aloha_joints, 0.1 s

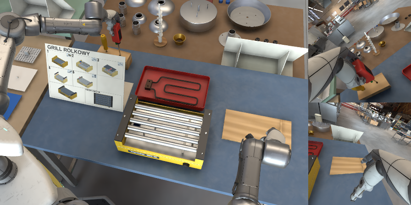R joints 88 80 -103 88 100 -29 33, 741 -464 250, 1 26 -96, 100 -5 0, 73, tips 9 -10 133, 16 112 134, 7 47 80, -11 44 72. L joints 90 64 -102 81 69 -50 73, 817 410 258, 2 -1 -100, -93 -38 -1, 36, tips 14 -24 134, 26 -76 135, 6 -76 135, -11 -47 60. Torso joints 757. Base. Camera 148 -504 1280, 38 39 -84, 66 -75 -4
[1.571, 1.110, -1.778, 1.412, 1.196, -0.872, 1.273, 0.34, 0.014, -0.024, 0.134, 0.026, -0.076, 0.135, 0.006, -0.076, 0.135, -0.011, -0.047, 0.060, 1.543, 1.390, -1.794, 1.534, 1.754, -0.512, 0.571, 0.71, 0.009, -0.010, 0.133, 0.016, 0.112, 0.134, 0.007, 0.047, 0.080, -0.011, 0.044, 0.072, 0.757, 0.000, 0.000, 0.000]

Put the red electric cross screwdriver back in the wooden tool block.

[1.554, 1.113, -1.778, 1.416, 1.182, -0.861, 1.281, 0.20, 0.015, -0.061, 0.121, 0.024, -0.058, 0.130, 0.006, -0.057, 0.127, -0.011, -0.046, 0.060, 1.542, 1.389, -1.793, 1.532, 1.755, -0.512, 0.570, 0.70, 0.009, -0.010, 0.133, 0.016, 0.112, 0.135, 0.007, 0.047, 0.080, -0.011, 0.044, 0.071, 0.758, 0.000, 0.000, 0.000]
